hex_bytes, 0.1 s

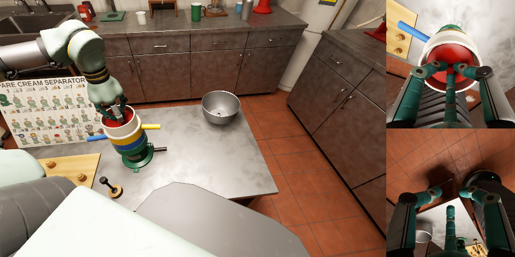R 558 341 198, 0 100 0, -77 0 -64, 37, tips 0 -27 147, 23 13 146, -23 13 146. L -254 398 384, 0 100 0, 41 0 91, 12, tips 0 14 146, 13 -7 147, -12 -7 146. Base. Head 24 50. Camera 1411, 0 77 64, 100 0 0

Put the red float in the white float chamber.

800800800800800800BC68008008008008008008008008008028007B1800800800E2D800816802800800800800800800800800800800800
